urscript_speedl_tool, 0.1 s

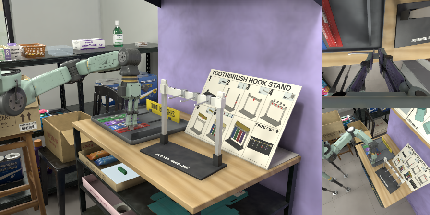R -124 415 1181, -1 98 -19, 60 -15 -79, 14. Base. Camera 1350, 0 29 96, 100 0 0

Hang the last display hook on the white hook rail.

speedl(in_tool([0.003, 0.093, -0.166, -0.18, 0.26, -0.62]), a=5)
rq_move(254)
set_base([0.000, 0.000, 0.00])
